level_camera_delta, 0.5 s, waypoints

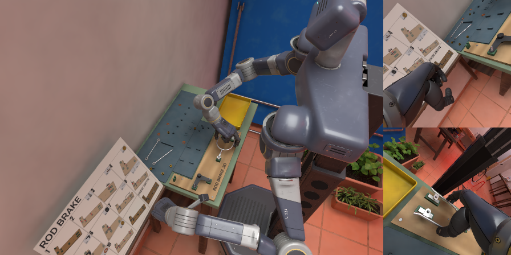R 156 971 745, -1 100 -6, 92 -2 -40, 77, tips 15 4 124, 23 95 125, 6 96 125, -10 42 56, -22 42 51. L -85 941 371, 0 100 0, 67 0 -75, 8, tips 18 -30 106, 18 -64 108, 6 -43 74, -10 -40 66, -22 -39 60. Base. Camera 1005, 0 76 65, 100 0 0

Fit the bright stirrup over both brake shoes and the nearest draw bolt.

R500509499500500500485t501522499i499489501m500488499r500500500l500500500 L500500500500500500501t501500500i501501500m500500500r500500499l500500499 B500500500
